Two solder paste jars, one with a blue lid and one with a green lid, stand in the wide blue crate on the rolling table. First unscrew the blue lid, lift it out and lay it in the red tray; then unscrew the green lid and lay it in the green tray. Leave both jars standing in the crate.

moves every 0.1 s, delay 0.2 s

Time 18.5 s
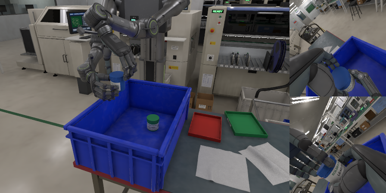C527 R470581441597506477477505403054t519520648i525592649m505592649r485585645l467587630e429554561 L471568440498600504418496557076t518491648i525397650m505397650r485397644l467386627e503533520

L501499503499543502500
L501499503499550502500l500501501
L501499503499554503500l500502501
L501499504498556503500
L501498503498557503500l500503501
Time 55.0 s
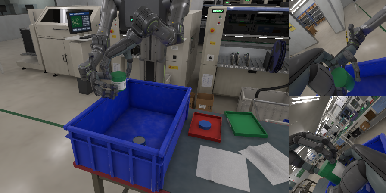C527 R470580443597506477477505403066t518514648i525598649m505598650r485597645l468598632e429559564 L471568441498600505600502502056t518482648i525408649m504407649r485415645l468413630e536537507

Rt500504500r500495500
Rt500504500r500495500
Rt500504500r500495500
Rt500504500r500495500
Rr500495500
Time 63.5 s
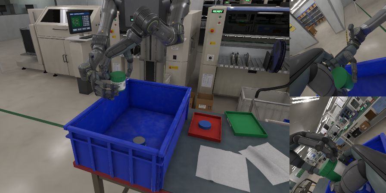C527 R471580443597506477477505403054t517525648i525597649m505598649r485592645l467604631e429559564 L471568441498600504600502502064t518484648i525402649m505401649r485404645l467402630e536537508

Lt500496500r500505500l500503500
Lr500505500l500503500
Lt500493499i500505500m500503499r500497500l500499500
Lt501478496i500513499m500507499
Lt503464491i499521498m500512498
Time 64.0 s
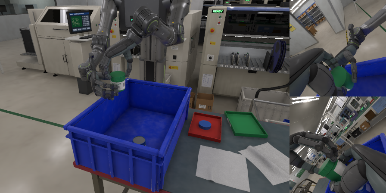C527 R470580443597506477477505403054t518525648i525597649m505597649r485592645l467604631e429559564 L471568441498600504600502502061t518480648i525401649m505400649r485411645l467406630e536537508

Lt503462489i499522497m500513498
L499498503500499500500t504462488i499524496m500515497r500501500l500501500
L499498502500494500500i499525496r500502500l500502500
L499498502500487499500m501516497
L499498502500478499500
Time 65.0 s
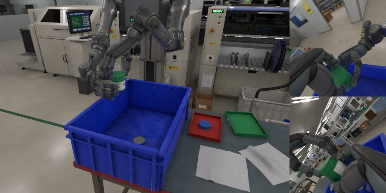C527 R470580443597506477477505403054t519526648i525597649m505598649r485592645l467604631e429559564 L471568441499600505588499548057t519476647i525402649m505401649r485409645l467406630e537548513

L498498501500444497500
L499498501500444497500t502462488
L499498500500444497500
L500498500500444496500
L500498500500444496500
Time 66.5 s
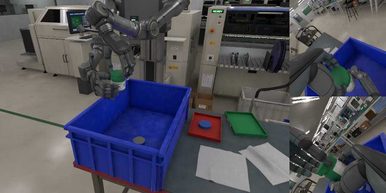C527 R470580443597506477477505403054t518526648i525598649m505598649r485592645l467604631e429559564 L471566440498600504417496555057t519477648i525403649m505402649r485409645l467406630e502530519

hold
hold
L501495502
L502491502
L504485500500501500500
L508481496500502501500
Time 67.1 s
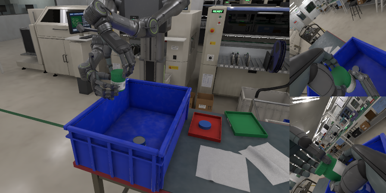C527 R470580443597506477477505403054t518526648i525598649m505598649r485592645l467604631e429559564 L471565440498600504416496554057t518476648i525403649m505401649r485409645l467406630e502529519

L523486486499505504500
L541494477499509506500
L559503471498512508500
L570509471498514509500
L576513476498515509500
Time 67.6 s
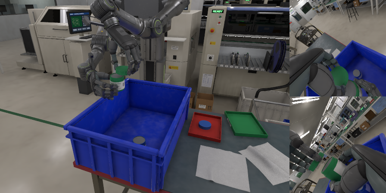C527 R470580443597506477477505403054t518526648i525598649m505598649r485592645l467604631e429559564 L482561433493600504421492561057t518476647i525403649m505401649r485409645l467406630e512533515

L577515483499516508500
L577518491499517507500
L576521498500518506500
L574525505501519505500
Rt505536489i499476496m500484496 L572528511502520504500
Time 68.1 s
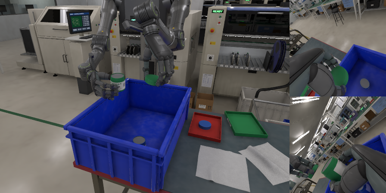C527 R470580443597506477477505403054t518526648i525598649m505598649r485592645l467604631e429559564 L513568425483598505439485578057t518476647i525403649m505401649r485409645l467406630e545548512

L570532517502520504500
L568535522503520504500
L565537526503519504500
L563538529504519504500
L561539531504518504500
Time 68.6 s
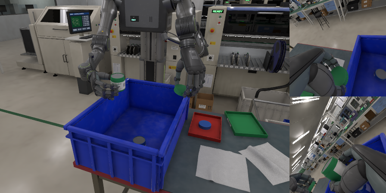C527 R470580443597506477477505403054t518525648i524597649m504597649r485592645l467604631e429559564 L543582431480597514465479591057t518476647i525403649m505401649r485409645l467406630e579559519

L560540533503517504500
L559541534502515504500
L559541534501514504500
L559541534500512504500
L560540533498511504500
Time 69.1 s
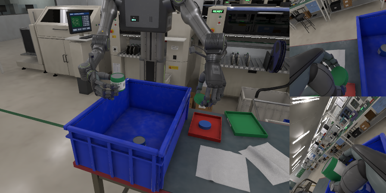C527 R470580443597506477477505403054t518525648i524597649m504597649r485592645l467604631e429559564 L568600445480595523490474596057t518476647i525403649m505401649r485409645l467406630e608563535

L561539532497509503500
L563537531495508501500
L564535530493507499500
L566533530492506498500
L567531529491506496500
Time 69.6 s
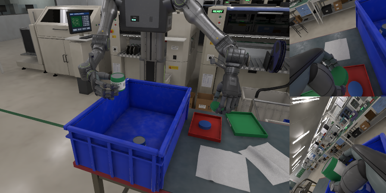C527 R470580443597506477477505403054t518525648i524597649m504597649r485592645l467604631e429559564 L595617457481596522505479598057t518476647i525403649m505401649r485409645l467406630e630562554

L568529528490505494500
L568526528489505492500
L567524527488504491500
Rt503536489 L561522525489504490500
L552520521490504490500
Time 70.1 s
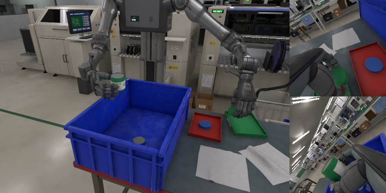C527 R470580443597506477477505403054t518525648i524597649m504597649r485592645l467604631e429558564 L624629468490599509512492599057t518476647i525403649m505401649r485409645l467406630e644557572

L534521515
L517522508497501496500
L504516503499500498500
L499508501
hold
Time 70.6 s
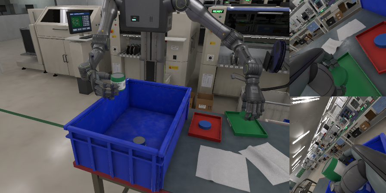C527 R470580443597506477477505403054t517525648i524597649m504597649r485592645l467604631e428558564 L638639473499600501515499599057t518476647i525403649m505401649r485409645l467406630e646558579

hold
hold
L500498502
L500502502t504462488
L499509502
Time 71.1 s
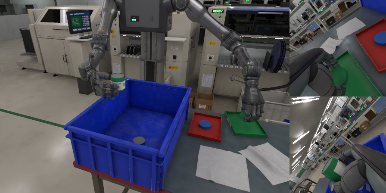C527 R470580443597506477477505403054t517525648i524597649m504597649r485592645l467604631e429558564 L638640473500600500515500599057t518476647i525403649m505401649r485409645l467406630e646558579

L499516501
L499522501
L499521501
L499516502
L499509502
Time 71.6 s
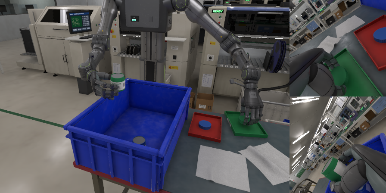C527 R470580443597506477477505403054t517525648i524597649m504597649r485592645l467604631e428558564 L638647473500600501515499599057t518476648i525403649m505401649r485409645l467406630e642563578

Rt506536489
hold
hold
hold
Lt501480496i500513499m500508499
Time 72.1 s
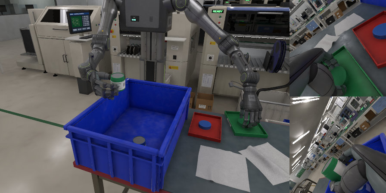C527 R470580443597506477477505403054t518525648i524597649m504597649r485592645l467604631e428558564 L638649473500600500515500599057t518476648i525403649m505401649r485409645l467406630e640565577

Lt500499500i500500501m500501500
Lt500501500i500499500m500499500r500499500l500499500
hold
Lt500500499i500499500m500499500r500498500l500498500
Li500499500m500499500r500498500l500498500
Lt500504500i500495500m500494500r500494500l500495500
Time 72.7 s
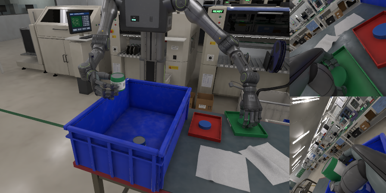C527 R470580443597506477477505403054t518525648i524597649m504597649r485592645l467604631e428558564 L638649473500600500515500599061t518479648i525401649m505400649r485408645l467405630e640565577

Lt500511500i500491499m500490500r500490500l500491500
Lt500515501i500490500m500487500r500490500l500491500
Lt500510500i500495500m500489500l500494499
Li499500500m501492500
Li500503500
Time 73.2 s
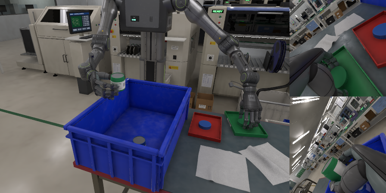C527 R470580443597506477477505403054t518525648i524597649m504597649r485592645l467604631e428558564 L638649473500600500515500599086t518493648i525390649m505388649r485396645l467394630e640565577

Lt500499500i500503500
Rt504536489 Li500503500m500500501
Li500503500m500501500
Lm500502500
Lm500503500
Li500501500m499504500
Lm499504501
Lm499504501
L500497502m500503501
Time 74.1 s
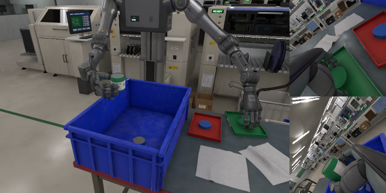C527 R470580443597506477477505403054t518525648i524597649m504597649r485592645l467604631e428558564 L638649473500600500515500599082t518492648i525396649m505388649r485396645l467394630e640565577

L500494502
L500487502m500502500
L499477501
L490469498500503500500
L473464493500508501500m500501499
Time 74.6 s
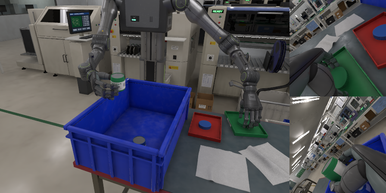C527 R470580443597506477477505403054t518525648i524597649m504597649r485592645l467604631e429558564 L638646473500600500515500599081t518492648i525396649m504391650r485396645l467394630e642563578

L454461487500512503500m500502499
L441460483501516503500m500502500
L435459481502518504500m500502500
L433459482502519504500m500503500
L432458483502520504500
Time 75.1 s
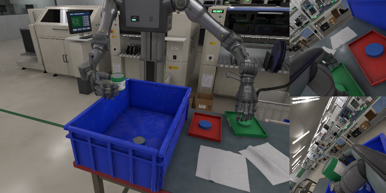C527 R470580443597506477477505403054t518525648i524597649m504597649r485592645l467604631e428558564 L621631467498600501532499595079t518492648i525396649m504393649r485396645l467394630e643559573

L432457484501520503500
L432456484501520503500
L433455484501520503500
L434454484501520503500
L434452484501521503500
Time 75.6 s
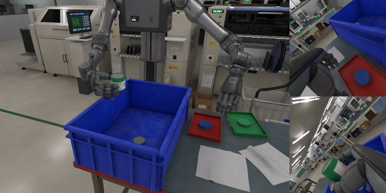C527 R470580443597506477477505403054t518525648i524597649m504597649r485592645l467604631e429558564 L592614460494600505557499582078t518492648i525396649m504396649r485396645l467394630e635560559

L435451485500521502500
L436450485500520502500
L437450486500520502500
L437449486500519502500
L437449486500519501500
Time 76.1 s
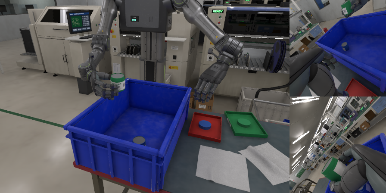C527 R470580443597506477477505403054t518525648i524597649m504597649r485592645l467604631e429559564 L565595453493599507579501562078t518492648i525396649m504396649r485396645l467394630e619559540

L437449487499519501500
L436449488499518501500
L435450489499518501500
L434452491499517501500
L432454492499517501500
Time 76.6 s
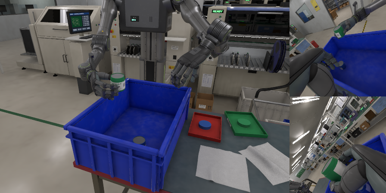C527 R470580443597506477477505403054t518525648i524597649m504597649r485592645l467604631e429559564 L538574446494599509592502538078t518492648i525396649m504396649r485396645l467394630e596553520

L431457494499516501500
L429459495499515501500
L426465497499514500500
L424471499498513500500
L421482501498511499500
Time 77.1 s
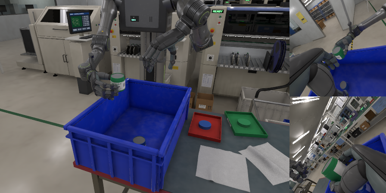C527 R470580443597506477477505403054t518525648i524597649m504597649r485592645l467604631e429559564 L509557442495599510599504515078t518492648i525396649m504396649r485396645l467394630e568541507

L421494501497509499500
L427510501496506498500
L439526501495504498500
L457536501
L476538502497500500500
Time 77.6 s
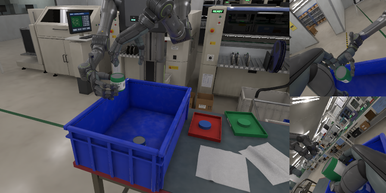C527 R470580443597506477477505403054t518525648i524597649m504597649r485592645l467604631e429559564 L478557441498600507600502502078t518492648i525396649m504396649r485396645l467394630e540532505

L490533502
L498526503
L500517503
L500510503
L500505503
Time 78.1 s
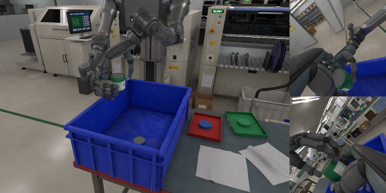C527 R470580443597506477477505403054t518525648i524597649m504597649r485592645l467604631e429559564 L471571441498600505600501502078t518492648i525396649m504396649r485396645l467394630e535537508

L500503503
hold
L500499502
hold
Rt503536489
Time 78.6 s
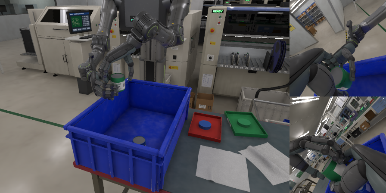C527 R470580443597506477477505403054t518525648i524597649m504597649r485592645l467604631e429559564 L471572441498600505600502502078t518492648i525396649m504396649r485396645l467394630e536539508

Lt500497500i500502500m500502500r500501500l501503500
Lt500494500i500506500m500505500r500504500l501507500
hold
Lt499494500i500505500m500505500r500505500l500506500
Lt499495500i500505500m500505500r500505500l499506500
Li500505500m500505500r500505500l500506500
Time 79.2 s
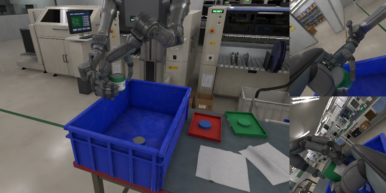C527 R470580443597506477477505403054t516525648i524597649m504597649r485592645l467604631e429559564 L471572441498600505600502502067t518486648i525402649m504401649r485399645l468401630e536538508

Lt500496500i500500501m500505500r500505500l500506500
Lt500496500i500499500m500505500r500505500l500506500
Rt506536489 Lt500496500m500499500r500505500l500506500
Lt500501500r500505500l500506500
Lt501487498i500508499m500504499r500502500l500496500
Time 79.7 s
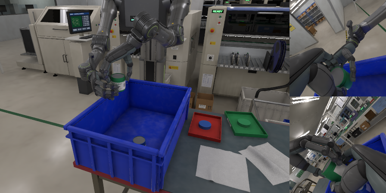C527 R471580443597506477477505403054t516525648i524597649m504597649r485592645l467604631e429559564 L471572441498600505600502502059t518481648i525403649m504405649r485407645l467411630e536538508

Lt502472494i499516498m501510498
Lt504460489i499522497m501513498
Lm501513498
Lt504462489i499524496m501516497r500502500l500502500
hold
hold
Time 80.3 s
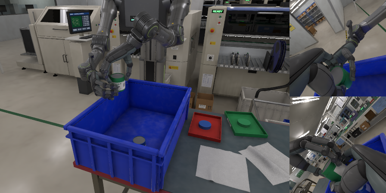C527 R470580443597506477477505403054t517525648i524597649m504597649r485592645l467604631e429559564 L472572441498600505600502502054t518476647i525404649m505404649r485410645l467408630e536538508

hold
Rt504528493i500483498m501489498
Rt501510499i500494500m500496500l500501500
Rt500499500i500501500m500501500
Rr500501500
Rt501500500i500501500m500501500r500502500l500501500
Rt501500500i500501500l500501500
Rt501498500i500503500m500503500r500504500l500503499
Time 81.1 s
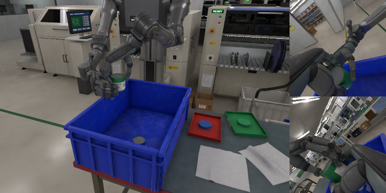C527 R470580443597506477477505403059t516523648i524599649m504599649r485593645l467605630e429559564 L471573441498600505600502502054t518477648i525405649m505404649r485411645l467409630e536538508

Rt501492500i500507500m500507500r500508500l500507498
Rt501484500i501509500m501510500r500512500l500510496
Ri501508500m501509500r500512499l500510496
Ri501504500m501504500r500506500
Ri500501500r500501500l500504498
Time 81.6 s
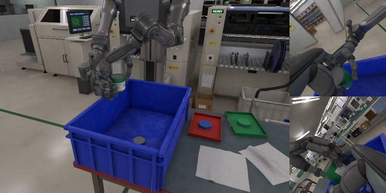C527 R470580443597506477477504403081t517509648i525608649m505609649r485605645l467613627e429559564 L472573441498600505600502502054t518477648i525405649m505405649r485411645l467409630e536539508

R499497505i500498500m500498500
R494497506i500497500m500497500l500499500
R487496508i500497500m500497500r500499500l499500500
R476496510i500497500m500497500l499501500
R468495512l499501500 L500497503
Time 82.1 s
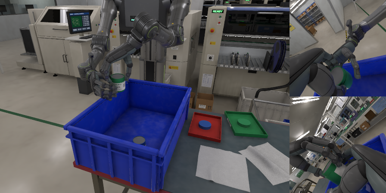C527 R469580443597506477477505403083t517506648i525607649m505607649r485606645l468612628e428559565 L472573441498600505600502502054t518477648i525405649m505405649r485411645l467409630e536538508

R462495513m500498500 L503502505
R462495513l500498501 L508509507
R468495512 L515519511499499499500
R476496510l500498501 L521527514
R486496507l500498501 L528537517499498499500
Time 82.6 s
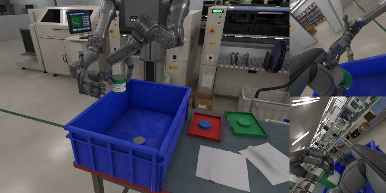C527 R454579447597506477476505403081t517506648i525605649m505605649r485606645l467612628e420563569 L474576443499600504600501503054t518477648i525405649m505405649r485411645l467409630e538542510

Rl500498501 L532544519499498500500
Rl500498501 L534549519499498500500
Rl500498501 L534551519499498500500t502462488
L534551519499498500500
L533552519499498500500
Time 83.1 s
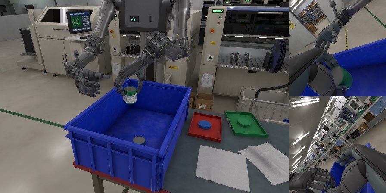C527 R451578448597506477477505403081t517506648i525605649m505605649r485606645l467609629e417563569 L487595449499600503600501505054t518477648i525405649m505405649r485411645l467409630e549560519

L534552520499497500500
L534551520
L534550521499498499500
L532548521499498499500
L528544519499498499500
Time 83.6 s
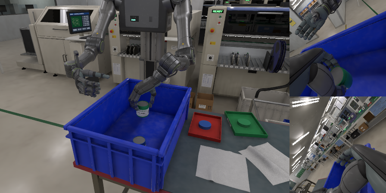C527 R451578448597506477477505403081t517506648i525605649m505605649r485606645l467607630e417563569 L501618457499600501600501509054t518477648i525405649m505404649r485411645l467409630e561575531

L523537516
L515531511499499500500
L508525507
L503519504
L500514503
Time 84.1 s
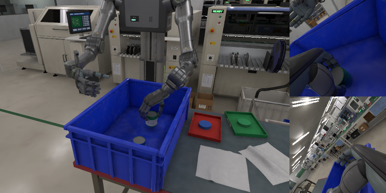C527 R451578448597506477477505403081t517506648i525605649m505605649r485606645l467607630e417563569 L510635463500600500599500511054t518477648i525405649m505404649r485411645l467409630e567582539

L500509502
L500505502
hold
hold
hold
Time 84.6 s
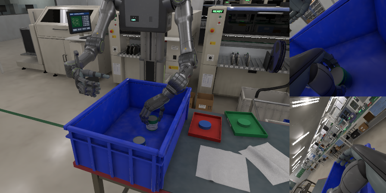C527 R451578448597506477477504403081t517506648i525605649m505605649r485606645l467607630e417563569 L511640463500600500599500511054t518476648i525404649m505404649r485411645l467409630e567582540

R500498503
hold
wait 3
R500499501 L500500500
hold
R500499501
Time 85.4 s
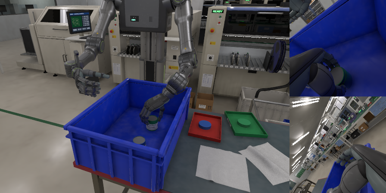C527 R451578448597506477477505403081t517506648i525605649m505605649r485606645l467607630e417563569 L511640463500600500599500511054t518476648i525404649m505404649r485411645l467409630e566582540

hold
hold
hold
Lt503466490i499522496m500515496
Lt501484497i500510499m500507499
Lt500501500i500499500m501500500
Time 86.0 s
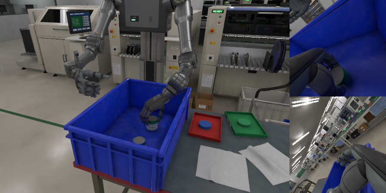C527 R451579447597506477477505403081t517506648i525605649m505605649r485606645l467607630e417562568 L511640463500600500599500511054t518476648i525404649m504404649r485411645l467409630e566582540

Lm501499500r500499500l500499500
Lm500499500
Lt499500500i500499500m500499500r500498500l500498500
Lt500501500i500499500m500498500r500497500l500497500
Lt500506500i500495500m500495500r500493500l500493500
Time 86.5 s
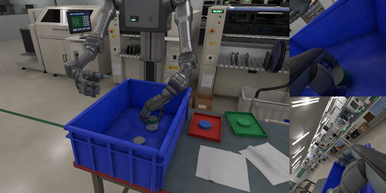C527 R451579447597506477477505403081t517506648i525605649m505605649r485606645l467607630e417562568 L511640462500600500599500511059t518479648i526402649m505402649r485410645l467408630e566582540

Lt500513500i499491500m500491500r500488500l500488500
Lt500514500i499489500m500490500r500487500l500487500
Li499493500m500494500
Lt500504500i500499500m500499500
Li500502500m500502500
L499495502i500503500m500503500
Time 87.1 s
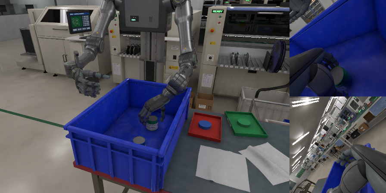C527 R451579447597506477477505403081t517506648i525605649m505605649r485606645l467607630e417562569 L511641462500600500599500511085t518493648i525391649m505391649r485395645l467392630e566582540

L499491502i500503500m500503500
L499483502
L500474501
L500458501i500501500
L500441501
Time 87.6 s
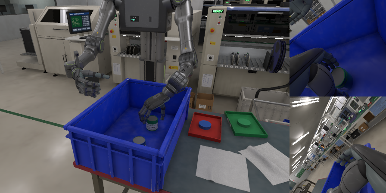C527 R451579447597506477477505403081t517506648i525605649m505605649r485606645l467607630e417562569 L511636463500600500599500511081t518494648i525395649m505395650r485395645l467393630e567582539

L499428502
L499420502
L500421502
L500426501
L500440502501500499500
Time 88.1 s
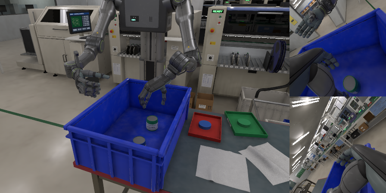C527 R451579447597506477477505403081t517506648i525605649m505605649r485606645l467607630e417562569 L510608463500600499599501511081t518494648i525395649m505395650r485395645l467393630e572577534

L500453501
L499470502
hold
hold
hold
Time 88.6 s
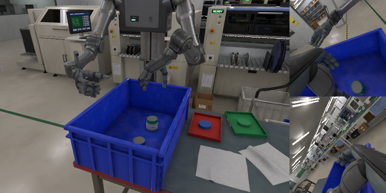C527 R451579447597506477477505403081t517506648i525605649m505605649r485606645l467607630e417562569 L511590463500600500599500511081t518494648i525395649m505395650r485395645l467393630e574571528

L500498501
hold
hold
hold
hold
